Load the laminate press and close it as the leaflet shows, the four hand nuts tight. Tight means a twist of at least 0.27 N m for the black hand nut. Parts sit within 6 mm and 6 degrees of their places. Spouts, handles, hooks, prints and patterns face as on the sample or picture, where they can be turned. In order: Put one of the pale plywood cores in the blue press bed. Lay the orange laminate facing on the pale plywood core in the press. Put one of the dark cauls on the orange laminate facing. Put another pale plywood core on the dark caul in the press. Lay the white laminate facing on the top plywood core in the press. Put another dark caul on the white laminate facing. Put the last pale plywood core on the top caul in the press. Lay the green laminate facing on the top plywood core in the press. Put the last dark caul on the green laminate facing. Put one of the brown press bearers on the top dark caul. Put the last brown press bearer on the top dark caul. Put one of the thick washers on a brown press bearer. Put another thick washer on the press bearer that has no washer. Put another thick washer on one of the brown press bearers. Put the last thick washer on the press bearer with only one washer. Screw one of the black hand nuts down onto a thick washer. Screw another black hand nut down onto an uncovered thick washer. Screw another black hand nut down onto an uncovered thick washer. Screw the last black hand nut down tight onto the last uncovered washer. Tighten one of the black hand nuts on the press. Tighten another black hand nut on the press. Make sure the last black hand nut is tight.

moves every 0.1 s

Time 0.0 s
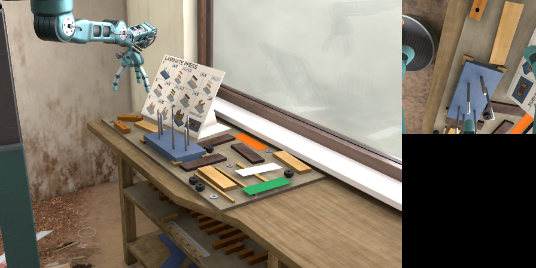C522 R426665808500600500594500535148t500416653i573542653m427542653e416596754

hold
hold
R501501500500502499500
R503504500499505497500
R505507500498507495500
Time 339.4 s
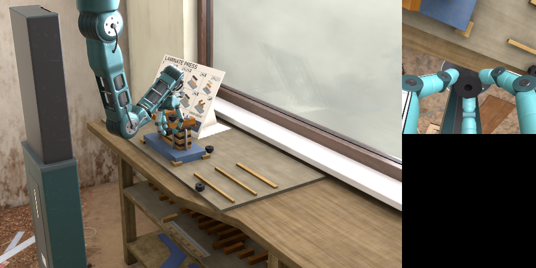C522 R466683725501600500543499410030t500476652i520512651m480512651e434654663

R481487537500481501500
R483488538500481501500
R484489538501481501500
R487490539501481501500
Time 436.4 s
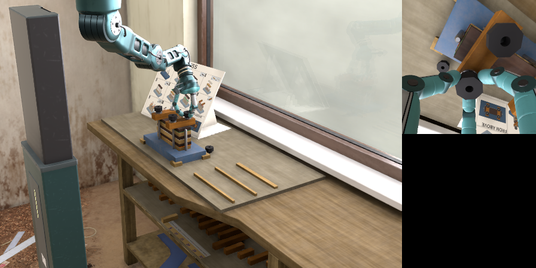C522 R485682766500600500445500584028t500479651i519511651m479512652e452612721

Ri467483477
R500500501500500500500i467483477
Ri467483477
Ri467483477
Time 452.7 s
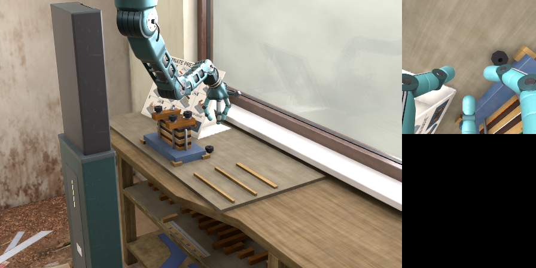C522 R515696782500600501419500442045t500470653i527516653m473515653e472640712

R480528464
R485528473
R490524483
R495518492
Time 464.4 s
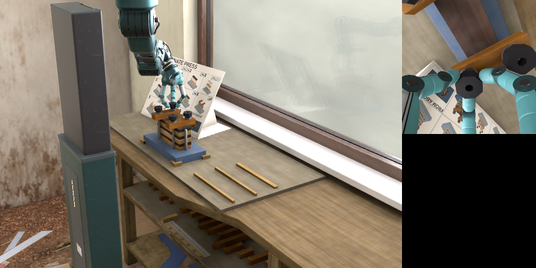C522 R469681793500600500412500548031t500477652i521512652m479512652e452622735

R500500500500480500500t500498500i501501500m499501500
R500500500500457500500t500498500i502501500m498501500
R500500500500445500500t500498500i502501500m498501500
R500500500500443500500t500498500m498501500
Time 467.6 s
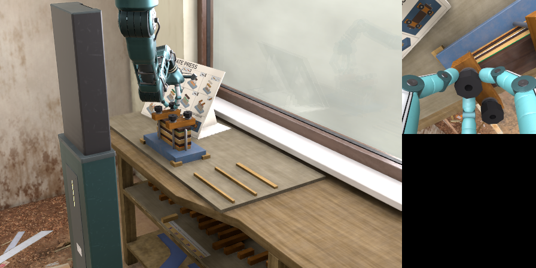C522 R469681793500600500454500411033t500476653i521512653m478513653e454641715

R500500500500493500500t500505498i493496497m507496497
R500500500500522500500t500510496i487493494m513493494
R500500500500543500500
R500500500500553500500t500509496
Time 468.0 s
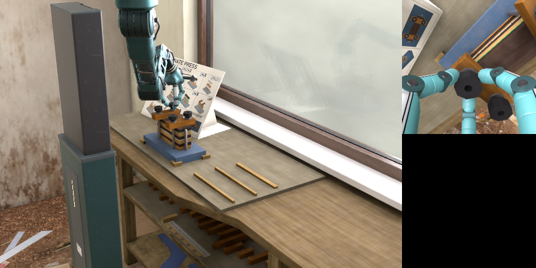C522 R469681793499600500425500434030t500477653i520511653m479512652e453640717

R500500500499556500500t500510496i487493494m513492494
R500500501499556500500t500512495i485492493m515491493
R500500501499556500500i484491492m516491492
R500499501500556500500t500512494
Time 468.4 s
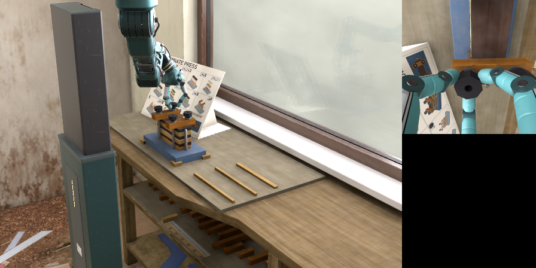C522 R469681793499600500401499510030t500477652i520511652m479512652e451631728

R501499501499552500500t500509496i488493494m512493495
R501499501499534500500t500503499i496498499m504498499
R502499500500511500500t500499500i501500500m499500500
R501500500500481500500t500499500i501501500m499501500
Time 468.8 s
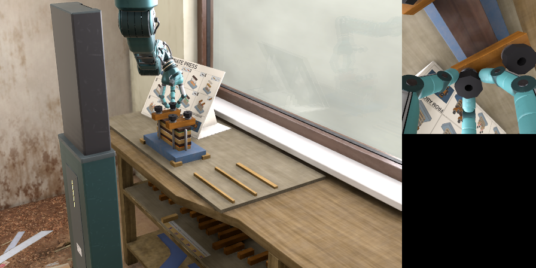C522 R469681794500600501410500545033t500476652i521512653m478513652e452622736

R501500500500457500500t500498500i501501500m498501500
R501500499500445500500t500498500i501501499m498501500
R501500499500443500500t500497500i502501499m498501500
R500500500500443500500
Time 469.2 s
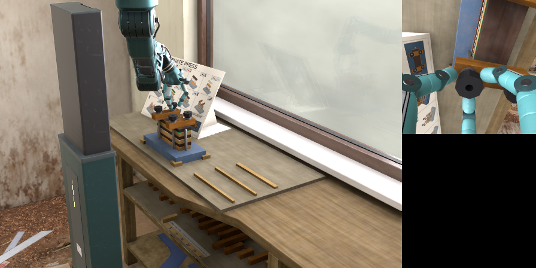C522 R469681794499600500405499468038t500473653i523513652m476514652e451634725

R500501499501443500500t500503500i497498500m503499500
R500500499501443500500t500505500m504498500
R501500499501447499500t500505500
R501500500501467499500t500500499i496498500m501500500
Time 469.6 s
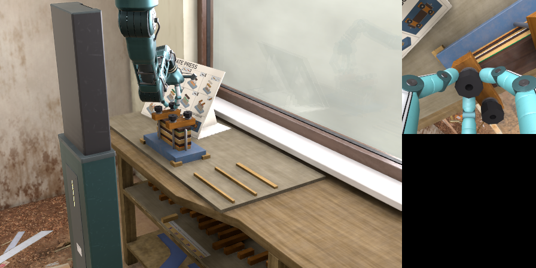C522 R469681794500600500455500411033t500476653i521512653m478513653e454641715

R501500500500488500500t500504498i494496497m507496497
Rt500509496i488493494m513493494
hold
R500500500500504500500t500509497
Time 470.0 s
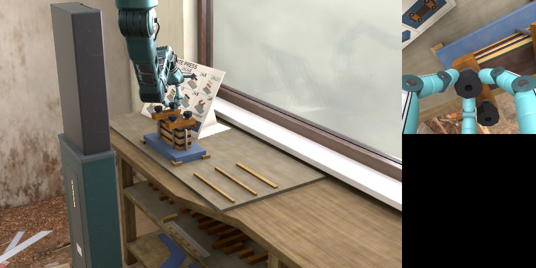C522 R469681793500600500458500409030t500477652i520511652m479512652e455641714

R500500500500523500500t500510496i487493494m513493494
R500500500500543500500t500511496i486492493m515492493
R500500500500554500500t500508497i489494495m511494495
R500500500499556500500t500509497m512493495
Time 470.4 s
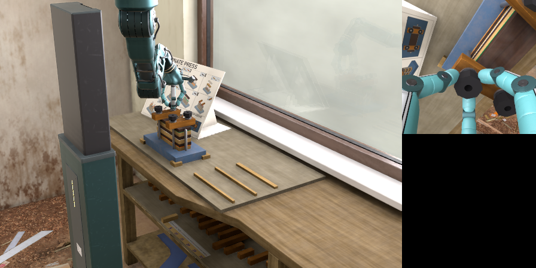C522 R469681793500600500413500450030t500477652i520511652m479512652e452639719

R500500501499557500500t500510496i487492494m514492494
R501500501500557500500t500512496i485491493m515491493
R501500501500556500500t500512495i484491492m516491492
R501500500500552500500t500509496i488493494m512493494
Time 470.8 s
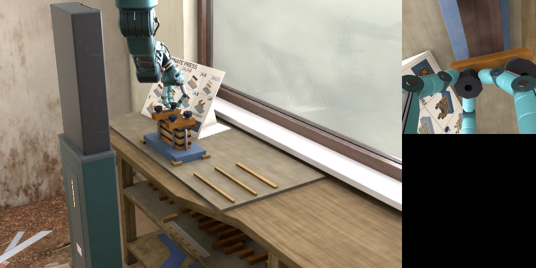C522 R469681793500600500404500529030t500477652i520511652m479512652e451627731

R501500500500535500500t500503499i496498499m504498499
R501500500500511500500t500499500i501500500m499500500
R501500500500481501500t500498500i501501500m499501500
R501500500500456501500t500498500i501501500m498501500
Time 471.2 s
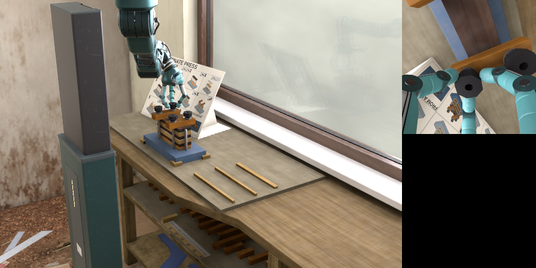C522 R469681794500600500404500529034t500475652i522513653m478513652e451624734

R501500500500445500500t500498500i501501500m498501500
R500500500500443500500t500498500i501501499
R500501500500443500500
R500501499501443500500t500502500i497498500m503499500
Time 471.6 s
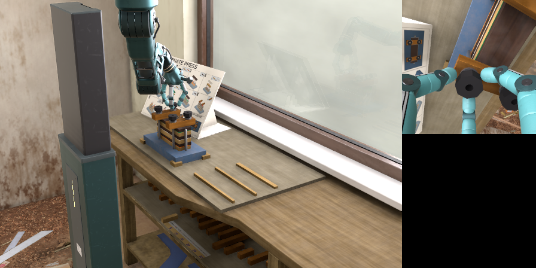C522 R469681794500600499414499449038t500473652i523513652m476514652e451636722

R500500499501443500500t500504500m504498500
R501500499501447500500t500504500m504498500
R501500500501468500500t500499500m502499500
R501500499500493500500t500503499i493496497m507496497
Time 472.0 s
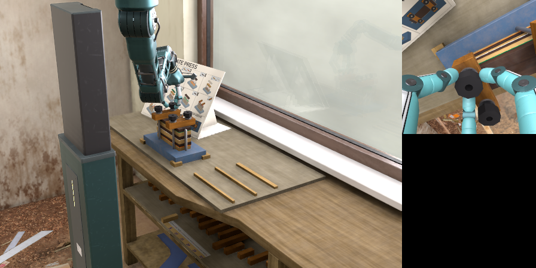C522 R469681794500600500457500410033t500475652i521512653m478513653e455641714

R500500500499522500500t500508496i488493494m513493494
R500500500499544500500t500507497i491495495m510494495
R500500500500554500500t500508497i491495496m511494495
R500500501500555500500t500509497i489494495m512493494
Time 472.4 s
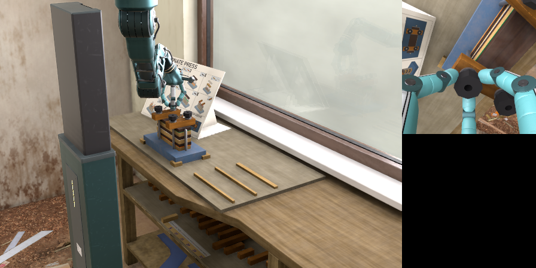C522 R469681793499600500413499451031t500476652i520511652m479512652e452638719

R501499501500555500500t500510496i487493494m514492493
R501499500499556500500t500511496i486492493m516491493
R501499501499556500500t500512495i485491492m516491492
R501499500499552499500t500509497i489493495m512493495
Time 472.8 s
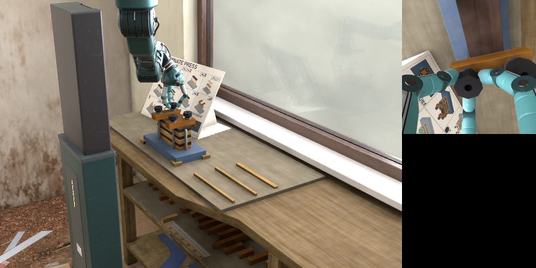C522 R469681794499600500404500529030t500476652i519511652m479512652e451627731

R501499500500534499500t500503499i496498498m504498498
R501499500500511500500t500499500i501500500m499500500
R501500500500480501500t500499500i501501500m499501500
R501500500500456501500t500498500i501501500m498501500
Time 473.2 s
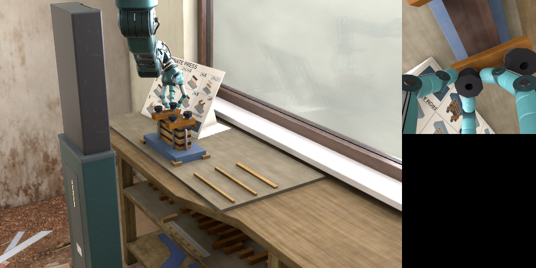C522 R469681794500600500404500529034t500475652i522513652m478513652e451623734

R501500499500445500500t500498500i501500500
R501500499501444500500
R500501499501443500500
R500501499500443500500t500502500i498499500m502499500
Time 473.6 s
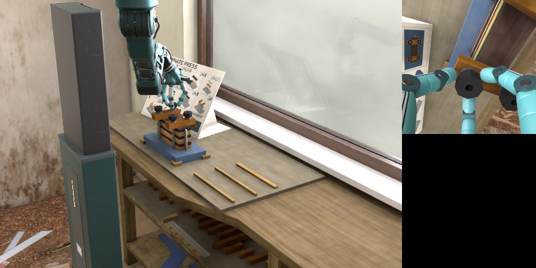C522 R469681794499600500414499449037t500473652i523513652m477513652e451636722

R500500499500444499500t500504500i496498500m504498500
R501499500501448500500i499500500
R501500500501468500500t500499500m502499500
R501500499500493500500t500503498i493496497m506496497
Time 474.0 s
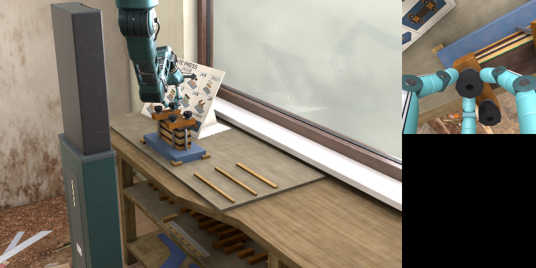C522 R469681794500600500457500410034t500475652i522513653m478513653e455641714

R500501499499522500500t500508497i487492494m513493494
R500501499499543500500t500513495i482490491m518490491
R500500500500553500500t500510496i487492493m514492493
R500500500500555500500t500508497i488493495m512493494
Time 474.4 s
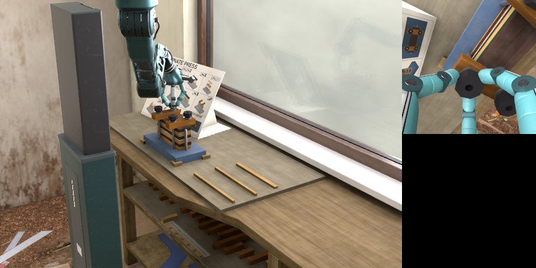C522 R469681794499600500413499451030t500477651i520511652m479512652e452638719

R500500500500556500500t500509497i487492494m514492494
R500500500500556500500t500510496i485491493m515491493
R500500500499556500500t500511496i484491492m516491492
R500500500499552500500t500508497i488493495m512493495
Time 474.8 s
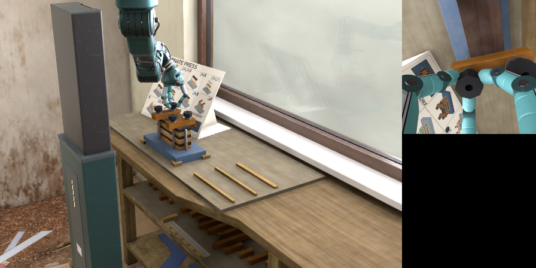C522 R469681794500600500404500530030t500477651i520511652m479512652e451627731

R501500500500534500500t500503499i496498498m504498498
R501500500500510500500t500499500i501500500m499500500
R500500500500480500500t500498500m499501500
R500500500500457500500t500498500i501501500m498501500
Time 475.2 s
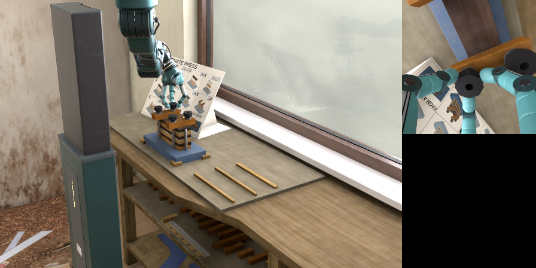C522 R469681794500600500404500529034t500475652i522513652m478513652e451623734

R500500499500445500500t500498500i501501500
R501500499501443500500
R501500499501443500500
R501500499501443500500t500501501i498499500m502499500
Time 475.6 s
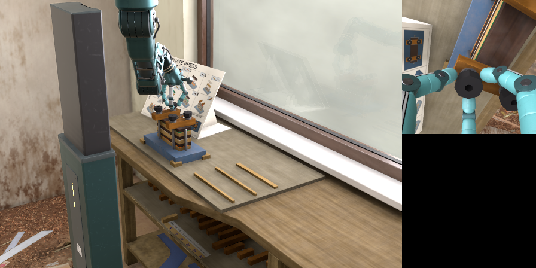C522 R469681793499600500414499449037t500473652i523513652m477513652e451636722

R500500500500443499500t500503501i496498500m504498500
R500500500501448499500t500504501
R501500500501467500500t500501500i496497500m504498500
R501500499500487500500t500505498i494496497m505497497
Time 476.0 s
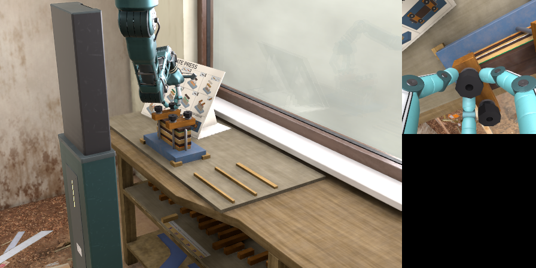C522 R469681794500600500458500409033t500475653i521512653m478512653e455642714

Rt500509496i488493494m512493494
Rt500510495i487493493m513492493
Rt500509496i489494494m512493494
Rt500508497i489494495m511494495
R501499499
Ri488493495m512493495
Rt500510496i486492494m514492494
Rt500511495i485491492m515491492
Rt500512495i484491492m516491492
hold
